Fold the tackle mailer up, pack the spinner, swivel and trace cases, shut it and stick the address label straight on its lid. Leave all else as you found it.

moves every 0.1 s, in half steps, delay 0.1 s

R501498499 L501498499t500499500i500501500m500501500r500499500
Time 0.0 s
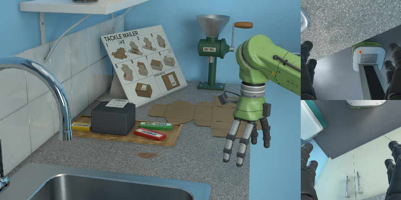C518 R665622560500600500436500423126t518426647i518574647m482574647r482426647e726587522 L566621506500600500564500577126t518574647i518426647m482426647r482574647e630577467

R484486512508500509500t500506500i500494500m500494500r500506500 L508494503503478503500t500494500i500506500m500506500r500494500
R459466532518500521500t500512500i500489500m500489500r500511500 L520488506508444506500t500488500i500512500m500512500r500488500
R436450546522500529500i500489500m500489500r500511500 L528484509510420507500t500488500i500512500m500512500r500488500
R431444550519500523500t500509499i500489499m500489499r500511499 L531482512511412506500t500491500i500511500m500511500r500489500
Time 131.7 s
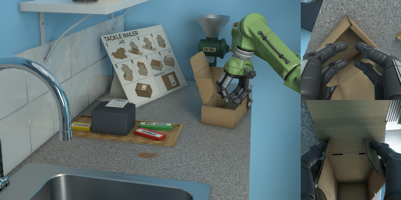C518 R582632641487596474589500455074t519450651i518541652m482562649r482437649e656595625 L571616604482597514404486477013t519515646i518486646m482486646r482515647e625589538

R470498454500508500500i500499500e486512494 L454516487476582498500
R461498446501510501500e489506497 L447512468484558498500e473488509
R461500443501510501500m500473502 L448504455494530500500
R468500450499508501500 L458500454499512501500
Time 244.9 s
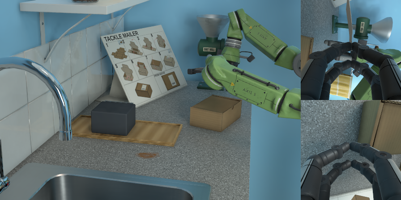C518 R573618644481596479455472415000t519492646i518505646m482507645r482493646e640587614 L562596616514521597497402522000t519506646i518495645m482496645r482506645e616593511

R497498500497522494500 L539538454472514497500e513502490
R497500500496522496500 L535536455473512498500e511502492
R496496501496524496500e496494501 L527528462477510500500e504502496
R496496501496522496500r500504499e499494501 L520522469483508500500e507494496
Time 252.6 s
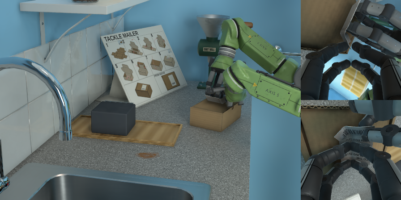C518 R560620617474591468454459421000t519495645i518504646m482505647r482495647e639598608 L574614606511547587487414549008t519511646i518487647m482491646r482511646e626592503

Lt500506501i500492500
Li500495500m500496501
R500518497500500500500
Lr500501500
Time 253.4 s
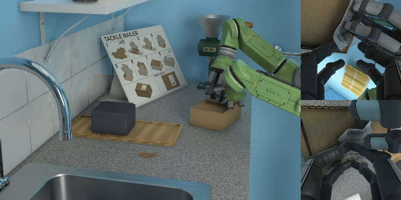C518 R560620617473591468454459421000t519495645i518505647m482505647r482495647e639598608 L574613606511547587487413548025t519519647i518477647m482481647r482519647e626592503

L497500500i500503500
L496502501i500503500
Li500503500
hold
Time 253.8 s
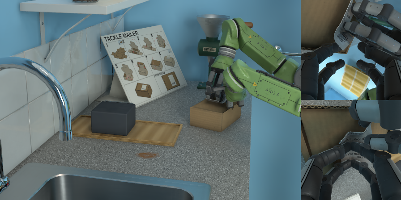C518 R560620617473591468454459421000t519495645i518505647m482505647r482495647e639598608 L574614606511547587487413549022t519519647i518480646m482481647r482519647e626592503

Li500502500
hold
L504498493
L513498482
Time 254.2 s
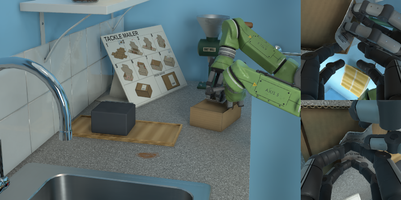C518 R560620617473591468454459421000t519495645i518505647m482505647r482495647e639598608 L574614606511547587487414549021t519519647i518482646m482481647r482519647e626592503

Rm500476486 L520496469i500501499e529504481
L523496464
Rt499512494 L520494461i500504498
Ri500475486r500523487 L513490459i500504498
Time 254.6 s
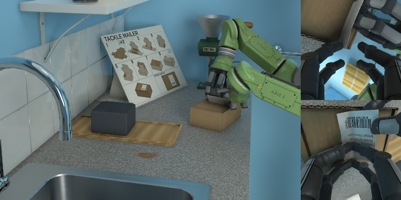C518 R560621617474591468454459421000t519497644i518506647m482506647r482496646e639599608 L577614601511547587487414549024t519519647i518479648m482481647r482519647e631593500

L508494468
L504498485i500499500
hold
L499500501
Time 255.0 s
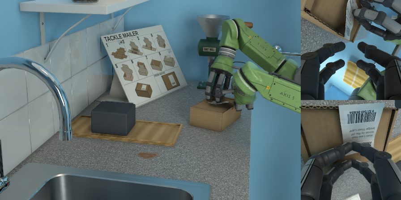C518 R560621617473591468454459421000t519497644i518506647m482506647r482496646e639599608 L579612595511547587487413548020t519519647i518482646m482481647r482519647e635591498

hold
Rt500505498i500484492m500484492r500514493
Rt500498501i500494497m500494497r500504498
Rt500497501m500494497r500503498
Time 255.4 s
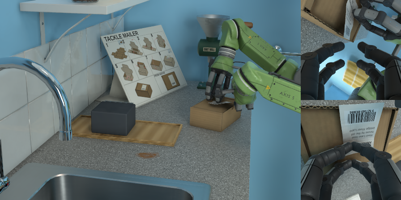C518 R560621617473591468454459421000t519497644i518506647m482506647r482496646e639599608 L579612595511547587487414549021t519519647i518481646m482481647r482519647e635591498

Ri500494498m500494497
Rt500499500i500489496m500489495r500507497
Rt500505497i500481491m500481490r500515492
Rt500508495i500476486m500476486r500519488
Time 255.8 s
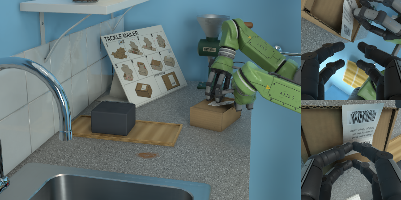C518 R560621617473591468454459421000t519497643i518508647m482508647r482496645e639599608 L579612595511547587487414548021t519519647i518481646m482481647r482519647e635591498

Rt500509495i500476486r500520488
R501510499503500503500t500509496i500476487m500476487
R503506500507500507500m500476487r500520489
R504502499508500511500t500492504i500499501m500499500r500497502
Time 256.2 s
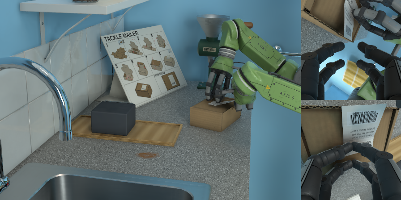C518 R560621617473591469454459421000t519497642i518507646m482507646r482497645e639599608 L579612595511547587487414549021t519519647i518481646m482481647r482519647e635591498

R503500500508500511500t500496504m500498500r500498502
R501500501506502509500i500498500
R499502504504502504500t500498503r500501500
R496504507503504503500t499496502i500494498m500496499r500503499
